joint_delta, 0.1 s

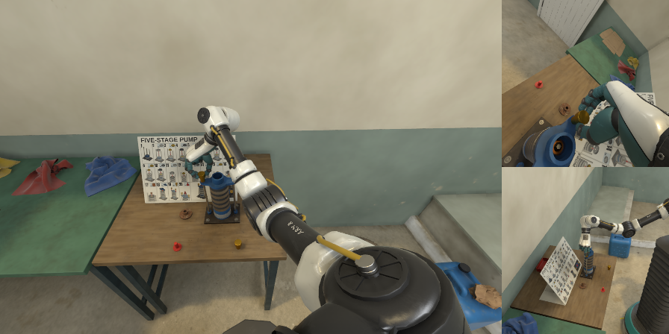R joints 49 20 69 49 -101 -57, 591 -298 243, 1 0 -100, 48 88 0, 20, tips 14 29 124, 23 63 125, 6 63 124, -10 40 60, -21 40 55. Torso joints 444. Base. Head -42 41. Camera 57 -62 756, 56 -50 -65, -67 -75 0

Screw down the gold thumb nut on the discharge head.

R409490651393586765485t503515495i499494499m500494498r500501497l500501499 B500500500
